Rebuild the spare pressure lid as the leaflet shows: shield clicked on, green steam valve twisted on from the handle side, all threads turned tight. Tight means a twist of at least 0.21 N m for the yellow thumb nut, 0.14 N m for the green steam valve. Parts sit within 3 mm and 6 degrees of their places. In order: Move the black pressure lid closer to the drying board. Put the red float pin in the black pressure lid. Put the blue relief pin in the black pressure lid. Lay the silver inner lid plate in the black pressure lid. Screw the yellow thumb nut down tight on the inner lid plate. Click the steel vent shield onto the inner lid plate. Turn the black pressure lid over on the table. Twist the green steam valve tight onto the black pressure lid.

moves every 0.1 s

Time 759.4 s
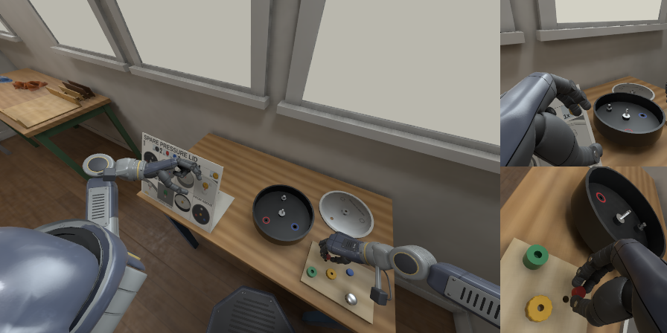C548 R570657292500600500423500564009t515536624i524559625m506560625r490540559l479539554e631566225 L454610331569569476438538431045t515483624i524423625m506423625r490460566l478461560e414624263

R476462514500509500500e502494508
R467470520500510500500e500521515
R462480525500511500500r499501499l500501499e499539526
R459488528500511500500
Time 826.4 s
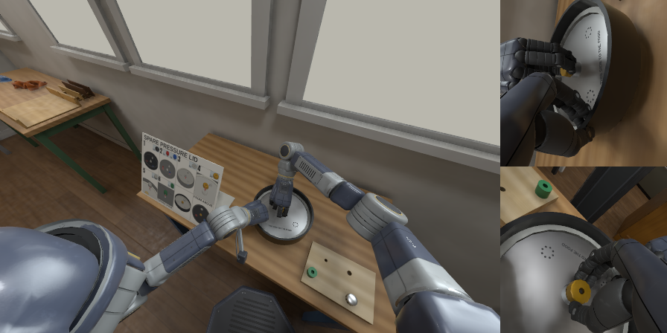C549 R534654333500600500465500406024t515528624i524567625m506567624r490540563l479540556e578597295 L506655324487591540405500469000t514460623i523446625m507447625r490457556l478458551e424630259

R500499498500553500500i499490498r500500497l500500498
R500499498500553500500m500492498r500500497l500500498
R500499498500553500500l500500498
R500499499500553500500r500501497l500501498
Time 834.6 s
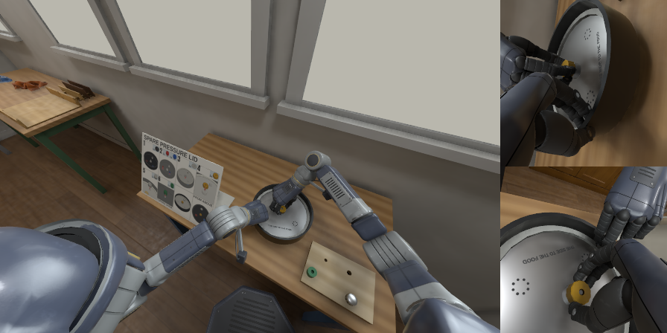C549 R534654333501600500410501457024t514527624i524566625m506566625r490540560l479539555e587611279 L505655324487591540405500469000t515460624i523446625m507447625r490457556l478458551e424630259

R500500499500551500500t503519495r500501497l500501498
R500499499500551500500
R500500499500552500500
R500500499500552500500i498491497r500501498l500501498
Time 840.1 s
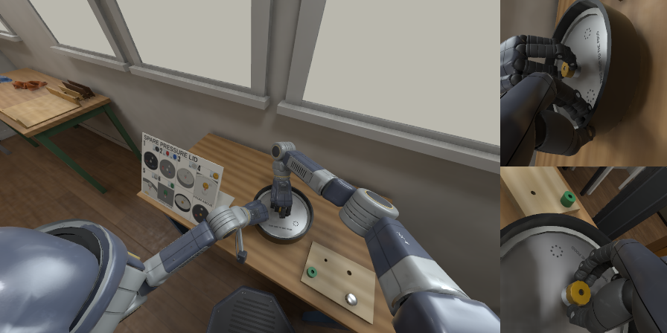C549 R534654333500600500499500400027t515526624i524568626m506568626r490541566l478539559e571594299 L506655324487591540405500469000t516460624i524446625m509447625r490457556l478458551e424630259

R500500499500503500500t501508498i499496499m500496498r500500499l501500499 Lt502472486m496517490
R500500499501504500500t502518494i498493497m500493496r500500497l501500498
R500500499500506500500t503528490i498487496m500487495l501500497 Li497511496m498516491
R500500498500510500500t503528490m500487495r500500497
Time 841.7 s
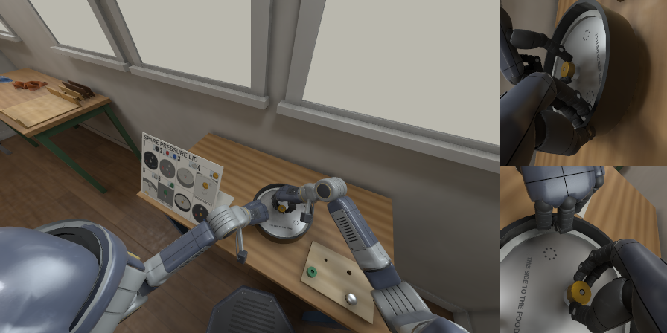C548 R534654333500600500415500553024t514528624i524566625m507567625r490542556l478541551e588626256 L506654324487591540405500469000t515459624i525446625m505448625r490457556l478458551e424630259

R500499500500529500500t503520494m499489496l500501500
Li497513494m499514492
Rt505522493
Rt505525492i498490497m499487495
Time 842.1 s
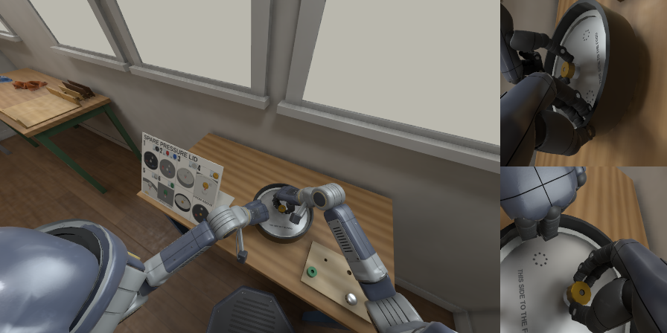C548 R534654333500600500431500572024t514527624i524566625m506567625r490543556l478542551e584629251 L506654324487591540405500469000t515459624i524446625m506447625r490457556l478458551e424630259

R500500499500504500500t505529489i498487496m499485494
R500500499500522499500t505529489
R500500499500537499500t505530489i498485496m500483494
R500499499500527500500t506530489
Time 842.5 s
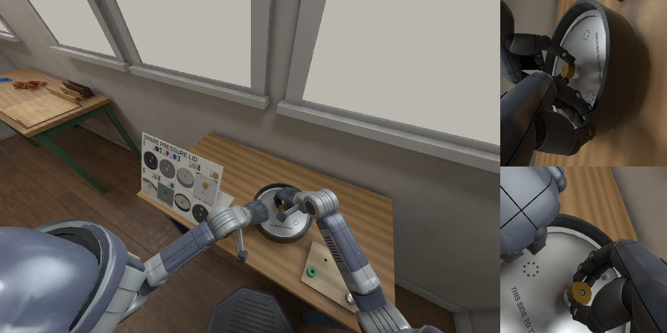C548 R533654333500600500460500592023t512528624i524565625m507568625r490543556l478542551e578632247 L506654324487591540405500469000t516459624i524446625m506447626r490457556l478458551e424630259

R501499499500510500500
hold
Rt509531488i497488495
R501500500500504500500
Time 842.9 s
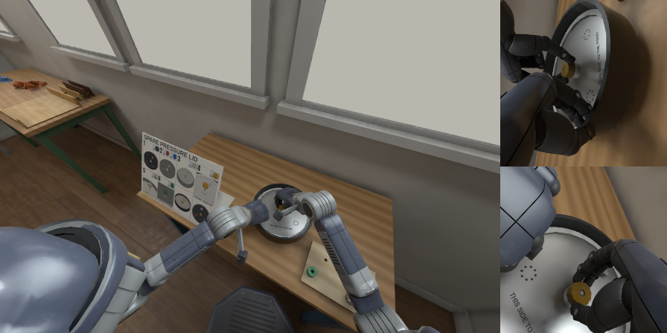C548 R534654333500600500463500593023t512528624i524564625m507567626r490543556l478542551e576633246 L506654324487591540405500469000t515459624i524446625m506447626r490457556l478458551e424630259

R501500500500521499500
R501500499500537499500t510531488i498488496m498483493
R501499500500528500500
R501499500500511500500
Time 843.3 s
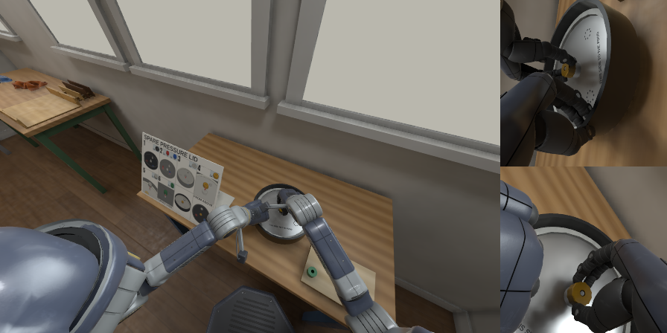C548 R534654333500600499500501600022t510528624i525563624m507567625r490543556l478542551e573633246 L506654324487591540405500469000t515459624i524446625m506447626r490457556l478458551e425630259

Rt514532488
hold
R501499500500502500500
R501499500500510500500
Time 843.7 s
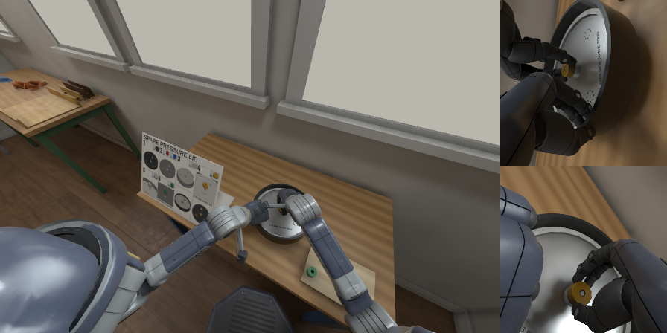C548 R533654333500600499501501600022t510528624i525563625m506567625r490543556l478542551e572633246 L506654324487591540405500469000t515459624i524446625m506447626r490457556l478458551e424630259

R501499500500517500500t515532487
R501499500501513499500e502497509
Rt516532487m499482492
R502499500500502500500
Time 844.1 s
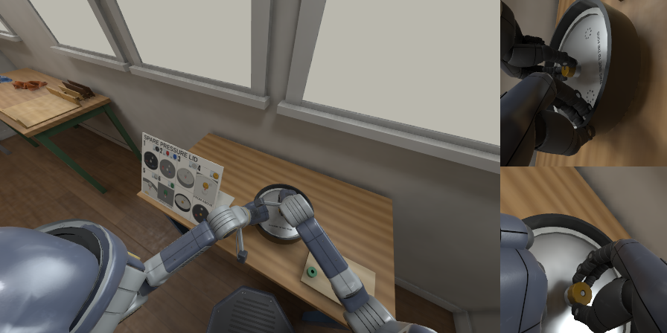C548 R533654333500600500517500599022t510528624i525563624m506567625r490543556l478542551e572633249 L506654324487591540405500469000t515459624i524446625m506447626r490457556l478458551e424630259

Rt517532487
hold
Re511496507
Re521491514
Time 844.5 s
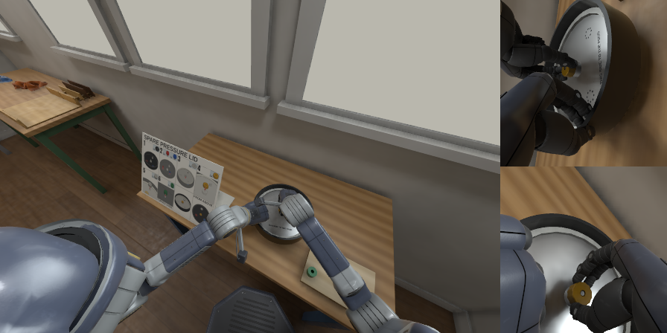C548 R533654333500600500517500598022t512527624i525563624m506567625r490543556l478542551e574632250 L506654324487591540405500469000t515459624i524446625m506447626r490457556l478458551e424630259

Rt516533486e526487517
Re528484519
Re529481521
Re528478523
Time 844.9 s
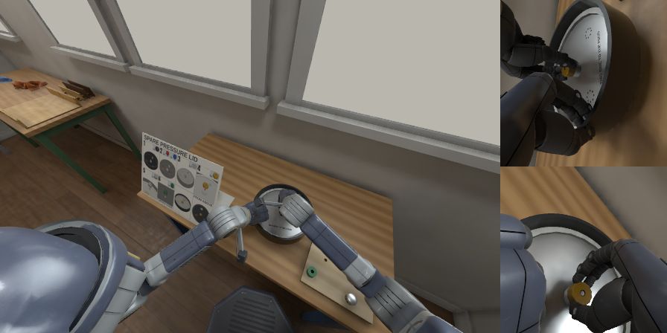C548 R533654333500600500517500599022t514527624i525563624m506567625r490543556l478542551e586626257 L506655324487591540405500469000t515459624i524446625m506447626r490457556l478458551e424630259

Re527475524
R501499500e525473525
Rt516533486i496489496e523470526
Re520468526
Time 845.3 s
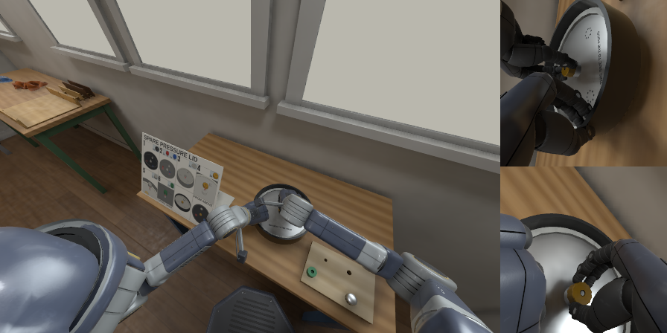C548 R533654333500600500517500599023t514527624i524563625m506567625r490543556l478542551e596614268 L506654324487591540405500469000t515459624i524446625m506447626r490457556l478458551e424630259

Re517466525
Re514464525
Re511462526
Re507461525
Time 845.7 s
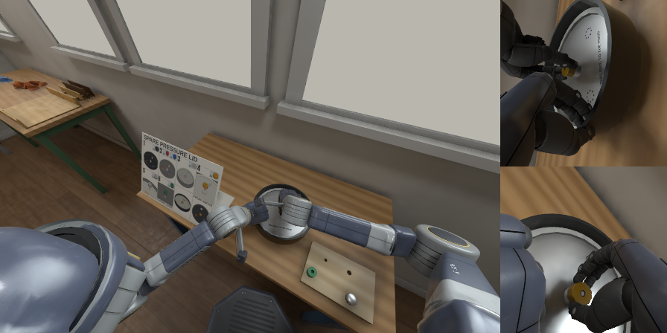C548 R533654333500600500517500599023t514527624i524564625m506567625r490543556l478542551e603599278 L506654324487591540405500469000t515459624i524446625m506447626r490457556l478458551e424630259

Rt513525491i498491497m499487494e503464522
R502500500500500500500t505509498i499497499m500495498e502474514
R502499500500499500500t500499500i500501500m500501500e502488505
R502499499499499500500t500498500i500502500m500502500e501497500
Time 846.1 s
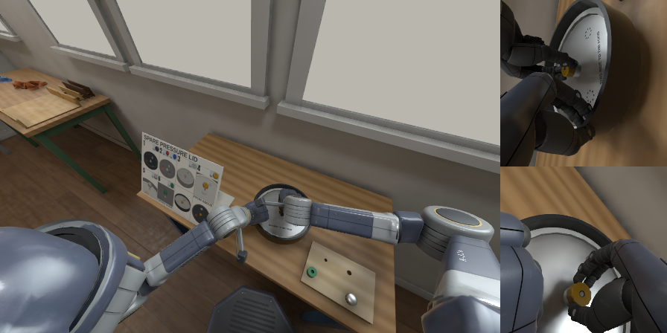C549 R533654333500600500515500599025t514525624i524564625m506567625r490543556l478542551e604588284 L506654324487591540405500469000t515459624i524446625m506447626r490457556l478458551e424630259

R501498499499498500500t501498500i500503500m500504500
R501487497500496500500t501497500i500504500m500505500
R501475495500493499500t501490499i500512500m500510500r500500503l501498504
R504468491500488499500t501492500i500510501m500507500r500499504l500499503e517476494
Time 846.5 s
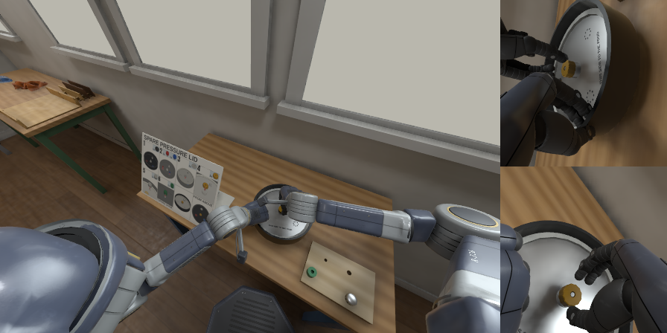C548 R534647332500600500506500600040t515519624i524573625m506575625r490543557l478541553e606585284 L506655324487591540405500469000t515459624i524446625m506447626r490457556l478458551e424630259

R507466487500483500500r500498507l501498506e523470487
R511468483500482500500t500499500r500499504l500499503e528471478
R516471480500482500500r499501504l500500503e528470471
R519475477500482500500t500501500r500500502l500500502e527469465
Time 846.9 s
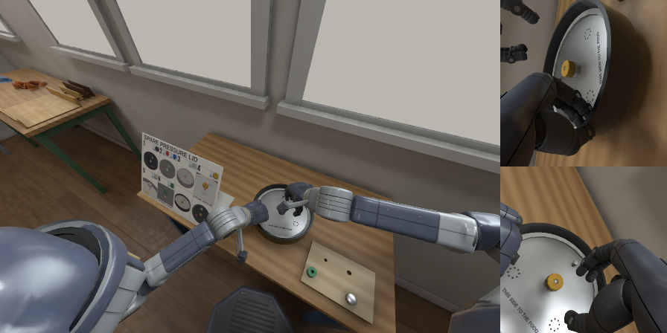C548 R540633325501600500479500598046t515516624i524577626m506577625r490542563l478540557e618572275 L506655324487591540405500469000t515459624i524446625m506447626r490457556l478458551e424630259

R521480475500482500500r500500502e527469458
R522484474499482501500
R524487473499481500500r500499501l501500501 Lt503473487i496514494m499515492
R524491472500481500500r500499501
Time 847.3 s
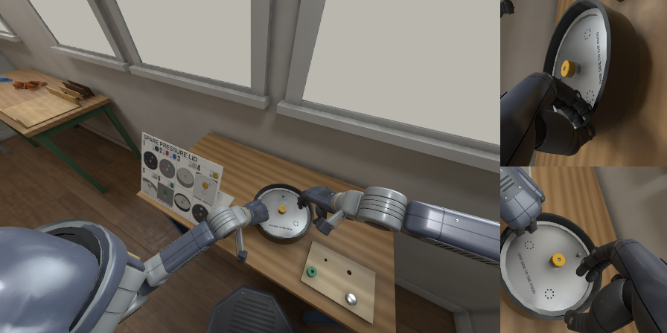C548 R551626314500600500452500588046t515516624i524577626m506577625r490541565l479540559e628557255 L506654324487591540405500469000t515459624i524446625m505447626r490457556l478458551e424630259

R524495470499482500500
R523498471499482500500r500499501l500499501 Lm501514492
R523501472500482500500r500500501
R523505471500482500500e500503455 Lt503473487m502513493
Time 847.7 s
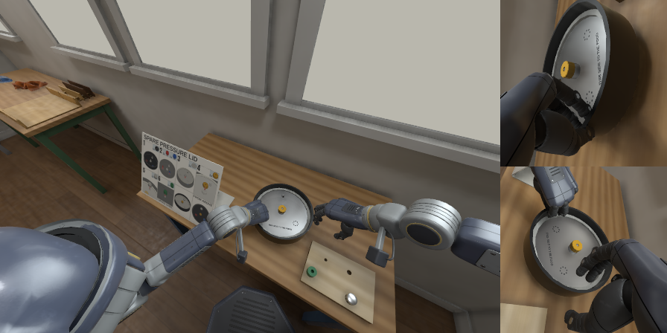C548 R562626301500600500431500572046t515516624i524577626m506577625r490540566l479539560e630546233 L506654324487591540405500469000t514460624i523446625m501448625r490457556l478458551e424630259

R521508470500481500500e500518455 Lm504511494
R520511469500481500500
R519513470500481500500 Lm502513493
R517515471500481500500
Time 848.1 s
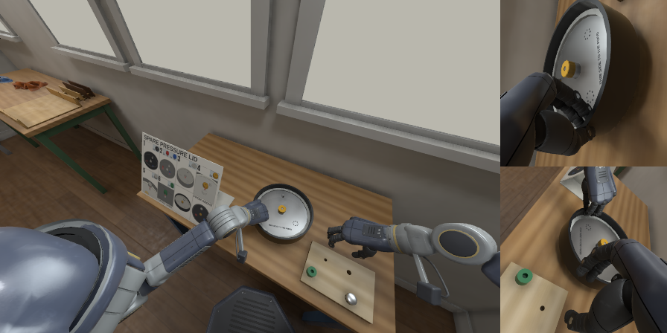C548 R571631289500600500413500550046t515516624i524577626m506577625r490540566l479539560e629556214 L505654324487591540405500469000t516460624i524446625m507448625r490457556l478458551e424630259

R516518471500481499500 Lt502473487m499514492
R514521471500481499500e494512484 Lm496515491
R513523472499481499500
R511524473499481500500
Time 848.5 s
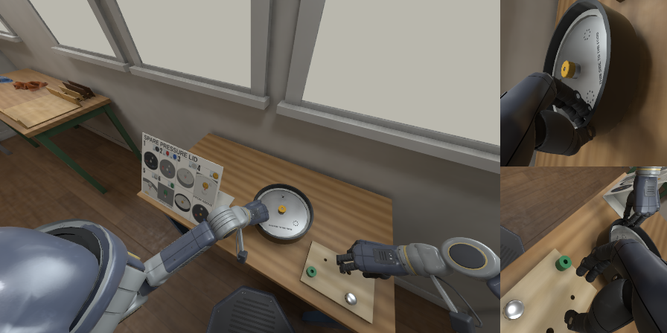C548 R577640278500600500404500527046t515516624i524577626m506577625r490540566l479539560e626564205 L506655324487591540405500469000t516460624i524446625m507448625r490457556l478458551e424630259

R510526474500481500500
R508527475500482499500 Lm499514492
R506528477500483499500e500509502
R503526482500488500500e500509502
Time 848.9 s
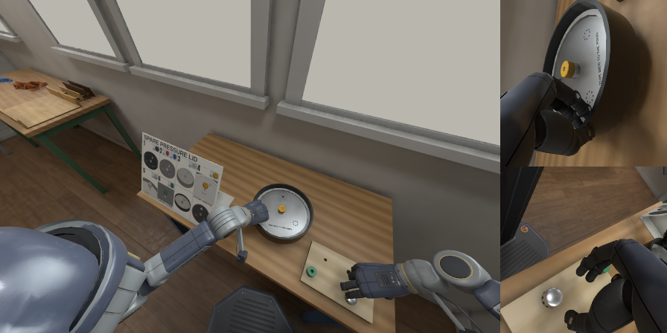C548 R581653266500600500400500498046t515516624i524577626m506577625r490540566l479539560e625569204 L506655324487591540405500469000t514460624i523446625m503448625r490457556l478458551e424630259

R501522487e499507500 Lm502512493
R500513493500499499500e499504498
R500504498
R499500499 Lm497515492
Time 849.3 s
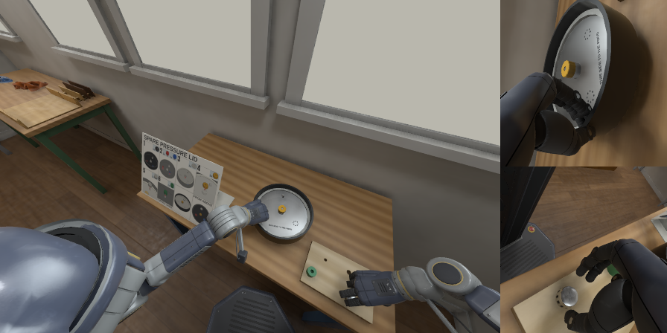C548 R582659264500600500400500495046t515516624i524577626m506577625r490540566l479539560e625571204 L506654324487591540405500469000t516460624i524446625m509448625r490457556l478458551e424630259

hold
hold
hold
hold
R498500500
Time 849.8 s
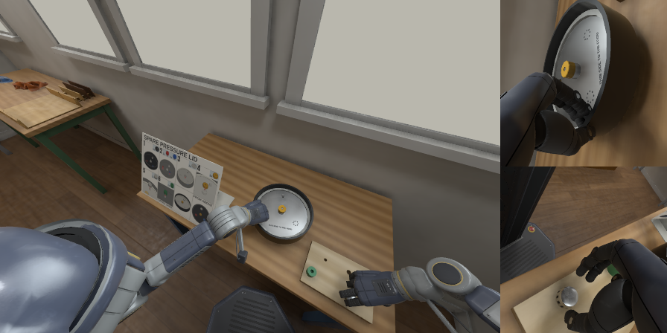C548 R582659263500600500400500495046t515516624i524577626m506577625r490540566l479539560e625571204 L506654324487591540405500469000t516460624i524446625m508448625r490457556l478458551e424630259

hold
hold
hold
R499509499t500501500i500499500
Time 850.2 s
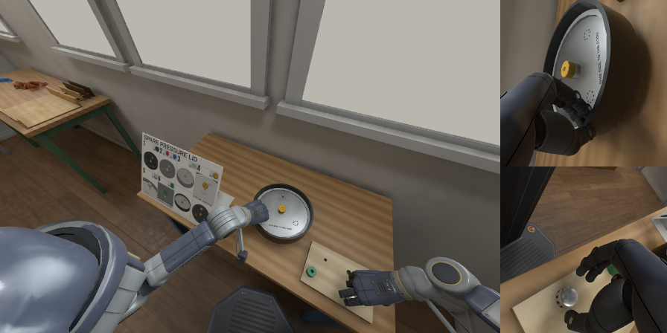C548 R582659264500600500400500495046t515516624i524577626m506577625r490540566l479539560e625572204 L506654324487591540405500469000t516460624i524446625m508448625r490457556l478458551e424630259

R499519499t500509499i499495499m500496499r500500499l500501499
R499518499t500503500i500497500m500497500r499500500l500501500
R499511499t500508499i500495499m500496499r500500499l500500499
R499505499500500500500t501518496i499490498m500491498r500500497l501500498
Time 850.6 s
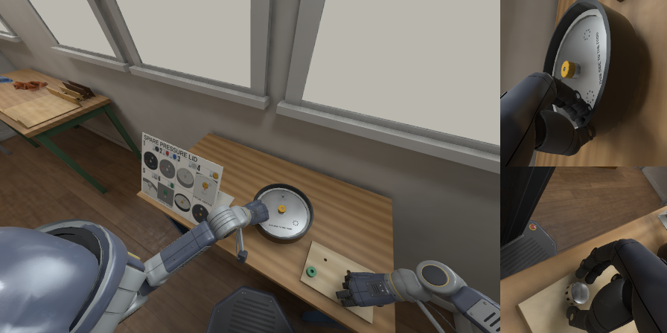C548 R582666264500600500400500495035t515523624i524572625m506574625r490540565l478539559e624576205 L506654324487591540405500469000t516460624i524446625m508448625r490457556l478458551e424630259

Rt500498500i500501500m500500501r500500501l501500500
Rt500494501i500503501m500502501r500500501
Rt500489502i501505501 Li497513494m497515491
Rt500501501i500497500m500496500l500500501
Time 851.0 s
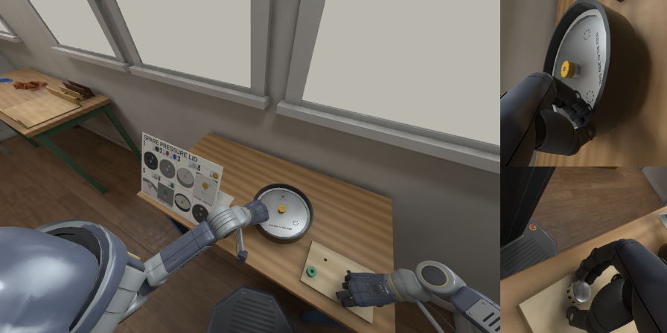C548 R582666263500600500400500495039t515520624i524574625m506574625r490540566l479539559e624577205 L506654324487591540405500469000t516460624i524446625m507448625r490457556l478458551e424630259

Ri500495500m500490500
Rt500506500i500493500 Lm499514492
Rt500505500m500495500
Rt499500500i500495500m500499500
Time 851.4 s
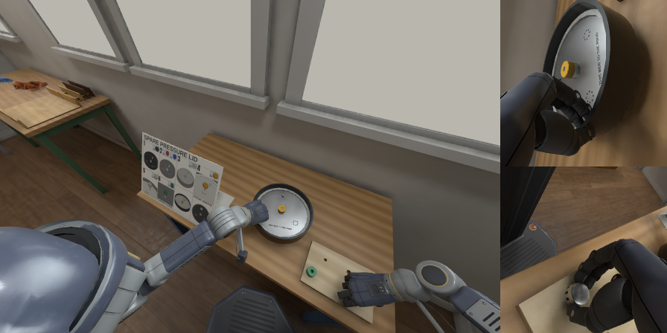C548 R582666264500600500400500495027t515525625i524567625m506565626r490540566l479539560e624577205 L506655324487591540405500469000t515460624i524446625m505448625r490457556l478458551e424630259

Rt500504499i500499500m500498499
Rt500511497i499496499m500494498r500500498l500500498
Rt502518495i499494498m500491497r500500497
Rt501510498i499496499m500494498l501500497
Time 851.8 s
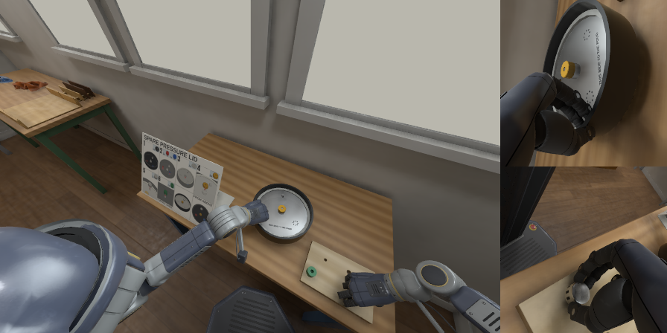C548 R582666264500600500400500495023t515527624i523565625m506565625r490540564l479539558e624577205 L506655324487591540405500469000t515460624i524446625m505448625r490457556l478458551e424630259

Rt501510497i499495498m500493497r500500497l501501497
R498497500t500511497r500500497
R497485503500501500500l500500498
R495473508500502500500i500496499r500500497l500500498e504485503
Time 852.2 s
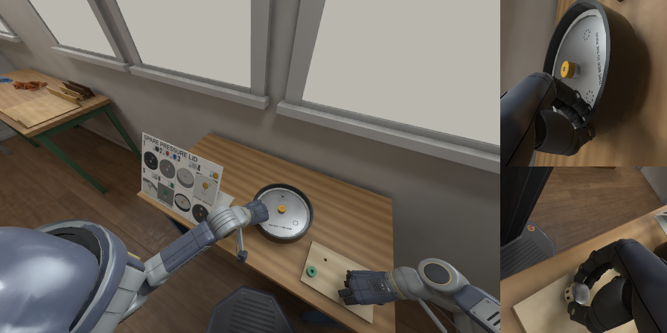C548 R581664264500600500400500496023t516527624i523565625m506564625r490540561l479540555e625576205 L506655324487591540405500469000t515460624i524446625m505448625r490457556l478458551e424630259

R488469521500503500500l500500498e508488514
R482470534500505500500e511493527
R479475541500505500500t500512497i499495499r500501498l500501498e512497537
R477480544500505500500i499496499r500501498l500501498
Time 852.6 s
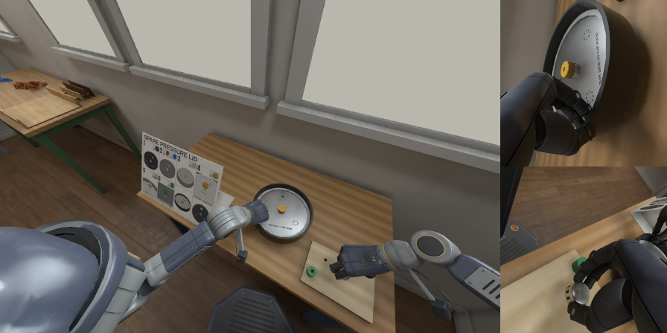C548 R573650280500600500400500503023t516527624i524565625m506565625r490541558l479541553e629571216 L506654324487591540405500469000t515460624i524446625m505448625r490457556l478458551e424630259

R476484546500505500500t500513497i499495499m500492497
R476486546501506500500t500511498m500493498r500501498l500501499
R476488546501506500500t500513497m499492497l500501499e501501548
R476489547501505500500t500515496i499494498m499491497r499501499e497499552
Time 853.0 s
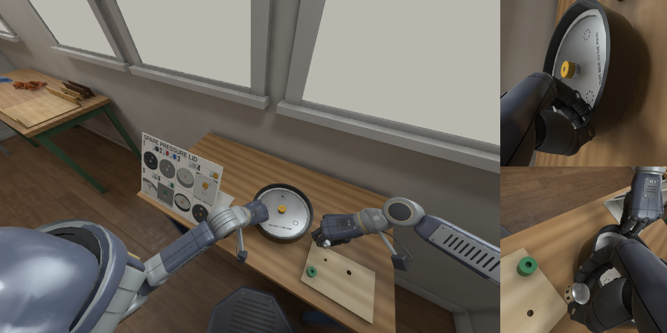C548 R564645298500600500401500510023t516527624i523565625m506565625r490542556l478542551e630573237 L506654324487591540405500469000t515460624i524446625m505448625r490457556l478458551e424630259

R476491547500505500500t500513496i499495498m499492497r499502499e493499552
R476493547500505500500t500515495i499494498m500491496e490501548
R476494547501505500500t501517495i499493498m500490496e486500547
R476494547501505500500
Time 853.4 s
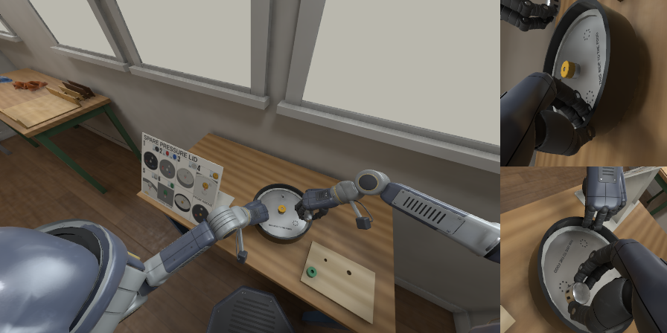C548 R552641322500600499402500519022t516528624i523565625m506564625r490543556l478542551e626573260 L506655324487591540405500469000t515460624i524446625m505448625r490457556l478458551e424630259

R476495547501505500500
R475497547501505500500e476503542
R476500547501505500500e473500541
R477502544501505500500
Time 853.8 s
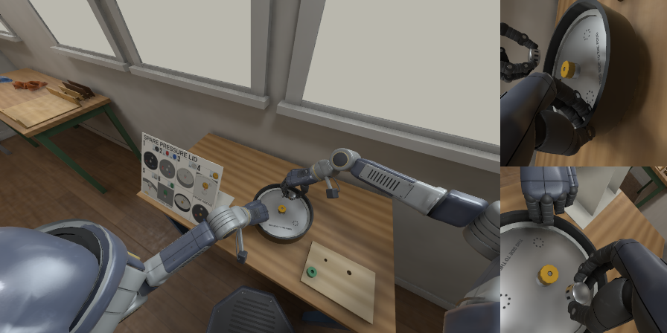C549 R541641343500600499403500526022t516528624i523565625m506564625r490543556l478542551e615573278 L506654324487591540405500469000t515460624i524446625m505448625r490457556l478458551e424630259

R483508533501504500500
R490513520501503500500
R496509508
Rt500513497i500495499m500492497
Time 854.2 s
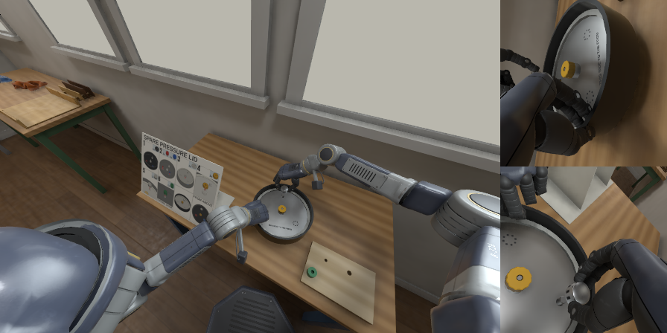C549 R537644351500600499405500530022t516528624i523565625m506564625r490543556l478542551e607576286 L506654324487591540405500469000t515460624i524446625m505448625r490457556l478458551e424630259

Rt499510497i500496499m500493497
hold
R500500499
hold
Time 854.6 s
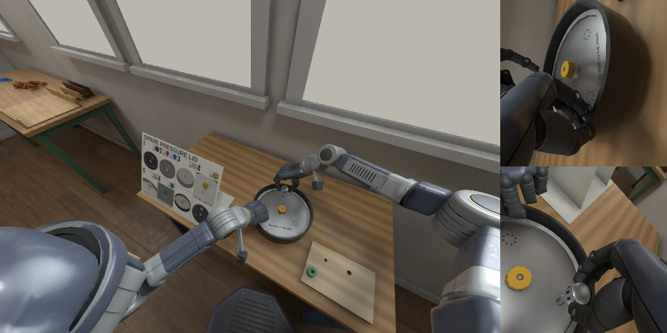C549 R537645351500600500405500530022t515527623i524565625m506564625r490543556l478542551e607576286 L506654324487591540405500469000t515460624i524446625m505448625r490457556l478458551e424630259

R500502499
R500506499 Lt501473487m500513493
R500511499
R499514499
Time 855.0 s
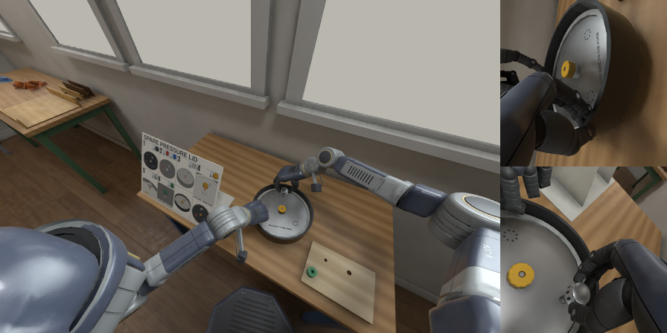C549 R537648351500600500404500530022t515527623i524564625m506564625r490543556l478542551e607578286 L506654324487591540405500469000t516460624i524446625m509448625r490457556l478458551e424630259

R500513499 Lm496516491
R500510499e497503502
R500508499
R500507500 Lm499513493
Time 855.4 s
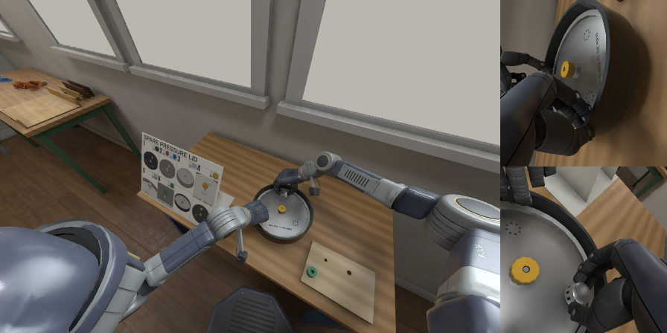C549 R537653352500600500404500530022t515527623i524564625m506564625r490543556l478542551e606581286 L506654324487591540405500469000t515460624i524446625m505448625r490457556l478458551e424630259

R500507499
R499507499t501511497
R500507499 Lm503510494
hold
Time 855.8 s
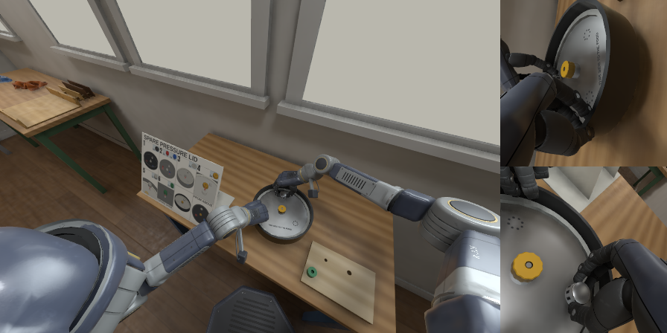C549 R537656352500600500404500530022t515527623i524564625m506564625r490543556l478542551e605583286 L506654324487591540405500469000t514460624i523446625m504448626r490457556l478458551e424630259

hold
Rt500513497i499496499m500492497 Lm500513493
R500500499t500511498m500493498
Rt500506499i500498500m500497499
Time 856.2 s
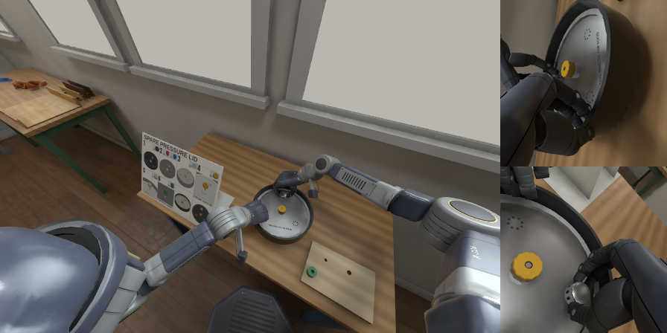C548 R537656352500600500404500530022t515527624i524564625m506564625r490543556l478542551e605583286 L506654324487591540405500469000t514460624i524446625m504448625r490457556l478458551e424630259

R500500499500498500500t500500499i501500500m499500500
R500500499500497500500t500499500i500502500m500502500 Lm502512494
R500500499500497500500t500498500i500502500m500502500
R500497499500499500500
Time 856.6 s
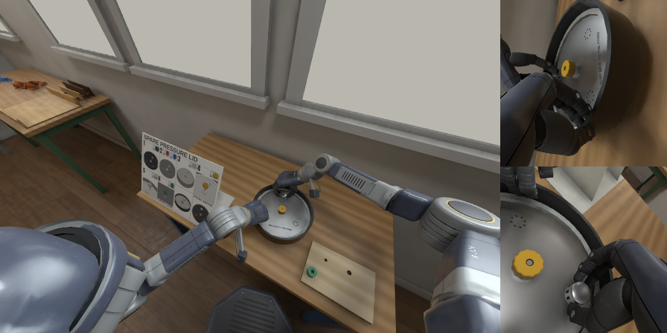C548 R537656352500600500404500526026t516525624i524566625m506566625r490543556l478542551e604583286 L506654324487591540405500469000t515460624i524446625m507447626r490457556l478458551e424630259

R500493499500503500500i500501500 Lt501473487m498514492
R500489499
R500488499500502500500 Lm497515491
R500490499i500501500m500503500r500499502l500499501
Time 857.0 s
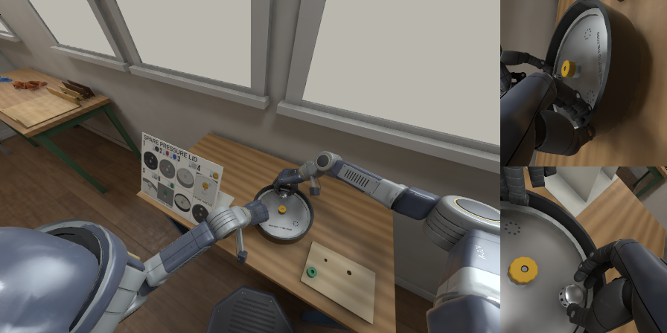C549 R537652352500600500405500530027t515524624i524567625m506567625r490543556l478542551e606581286 L506654324487591540405500469000t515460624i524446625m507448625r490457556l478458551e424630259

Ri500502500r500498504l501498503
Rr501496505l501498506 Lm500513493
Rt500499500i500502500r500498506l501499504
hold
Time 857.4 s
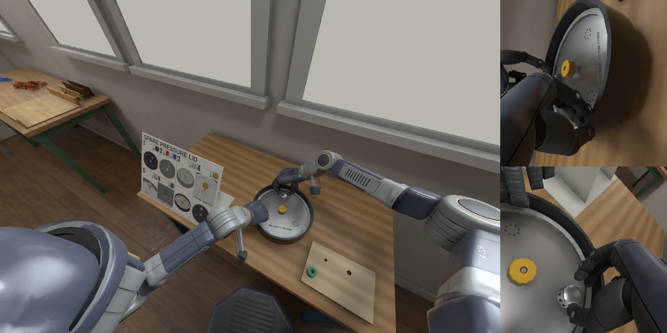C549 R537651352500600500405500530030t515524624i524569625m506569625r490540561l479540556e606581286 L506654324487591540405500469000t515460624i524446625m507447625r490457556l478458551e424630259

Rt500507501i500493501m500492501r500500505l500499504 Lt504461477i495519490m497520487
R500500499t500510501i500490501m500489501 Lt505457473i495522489m496523485
R500501499t500511500i499489500m500488500 Lt505456471i494522488m496524484
Rt500505500m500494500 Li493521489m497523485
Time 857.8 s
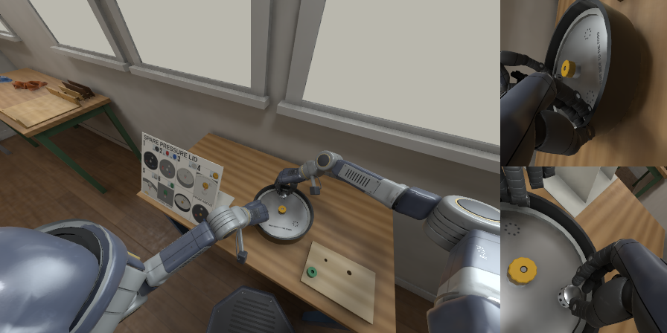C549 R537652352500600500405500530011t516534624i524560626m506558626r490540566l478539559e606581286 L506654324487591540405500469000t515459624i524447625m506448625r490457556l478458551e424630259

R499501499t500504500i500496500m500497500 Lt506456471i494522488
Rt500509497i499495498m500495497r500501499l501500499 Li494522488
R500501499t499502500i500499500m500499499r500501500l501500500
R500502499
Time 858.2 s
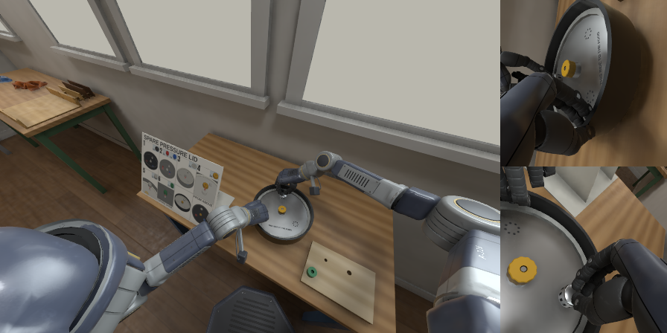C548 R537652352500600500405500530002t515539623i523556625m506555624r490540565l479539559e606581286 L506654324487591540405500469000t515459624i524447625m506448625r490457556l478458551e424630259

R500504499r500500501 L500500499
R500507499e498501501 L500502500
R500510499 L500503500
R500513499 L500505500
